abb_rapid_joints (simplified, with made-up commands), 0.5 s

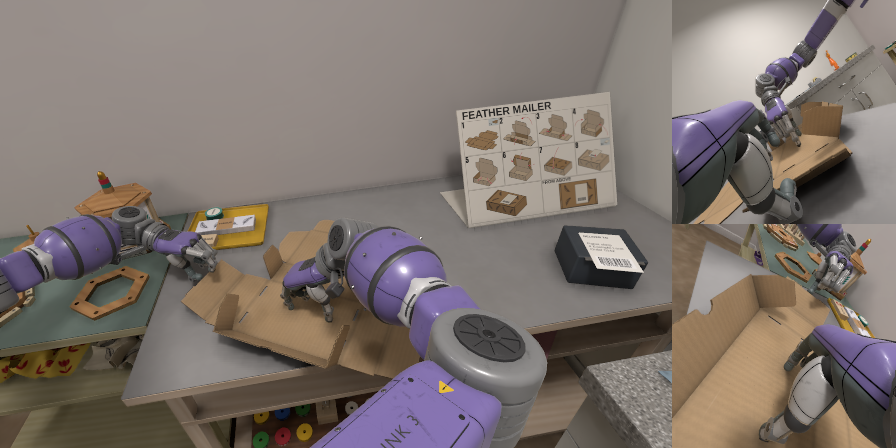R joints 106 31 -86 79 105 -55 -51, 554 -30 17, 1 1 -100, 4 100 1, 50, tips 15 1 125, 15 87 126, 6 44 74, -10 40 66. L joints 85 45 -56 54 142 -83 -100, 547 200 51, 0 -62 -78, 0 78 -62, 29, tips 16 -17 107, 16 -77 107, 6 -44 74, -10 -40 66. Torso joints 333. Base. Camera 146 -297 558, 75 34 -57, 37 -93 -7
T_ROB_R: MoveAbsJ [105.8,31.2,-86.2,78.6,104.8,-54.9,-50.9], v10, fine, tool0;
T_ROB_R: g_MoveTo 49.9;
T_ROB_R: Set_thumb [14.9,0.6,124.6];
T_ROB_R: Set_index [14.9,87.1,126.0];
T_ROB_R: Set_middle [6.4,43.8,74.0];
T_ROB_R: Set_ring [-9.9,40.3,65.7];
T_ROB_L: MoveAbsJ [85.1,44.8,-56.4,54.5,142.3,-83.2,-99.6], v10, fine, tool0;
T_ROB_L: g_MoveTo 28.9;
T_ROB_L: Set_thumb [15.8,-16.6,106.7];
T_ROB_L: Set_index [16.1,-77.4,107.5];
T_ROB_L: Set_middle [5.8,-43.7,74.4];
T_ROB_L: Set_ring [-9.9,-40.3,65.8];
Set_torso [332.9];
Set_base [0.0,0.0,0.0];

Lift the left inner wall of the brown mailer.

T_ROB_R: MoveAbsJ [105.8,30.3,-87.6,77.5,103.4,-55.5,-50.2], v20, fine, tool0;
T_ROB_R: g_MoveTo 49.6;
T_ROB_R: Set_index [15.9,85.8,126.8];
T_ROB_R: Set_middle [6.4,43.8,73.5];
T_ROB_L: MoveAbsJ [85.3,45.4,-55.0,61.9,142.7,-79.2,-94.3], v100, fine, tool0;
T_ROB_L: g_MoveTo 28.8;
T_ROB_L: Set_thumb [15.5,-16.2,106.4];
T_ROB_L: Set_index [16.1,-77.3,107.4];
T_ROB_L: Set_middle [5.8,-43.7,74.5];
T_ROB_L: Set_ring [-9.9,-39.8,66.4];
Set_base [0.0,-0.1,0.0];
